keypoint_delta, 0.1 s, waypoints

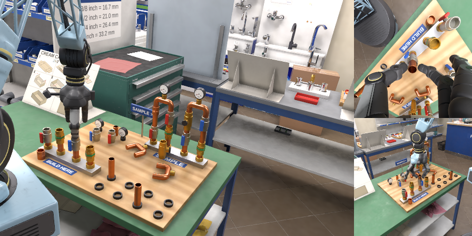R -316 550 998, -3 100 -2, -23 1 97, 25, tips 0 -26 174, 30 98 174, 0 23 177, -30 98 174. Base. Camera 718, 4 42 90, 100 -9 0

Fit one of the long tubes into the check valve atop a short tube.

R500496499501500496499500505t500497501i500514493m500504501r500516490 B500500500
